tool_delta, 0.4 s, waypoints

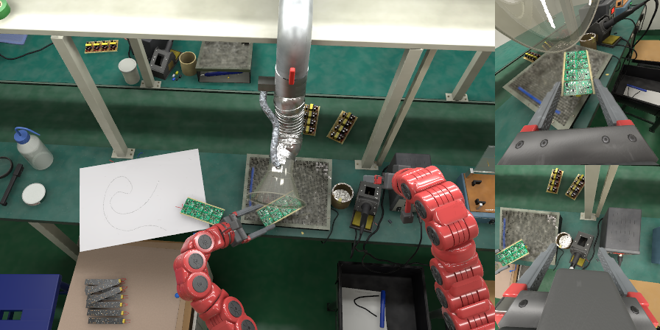R 333 1078 545, -9 87 49, 99 12 -4, 80. L 16 1242 511, 76 40 50, 48 16 -86, 60. Camera 1320, -3 87 48, 100 3 0

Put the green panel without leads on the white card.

R500500500 L436404401526493477494
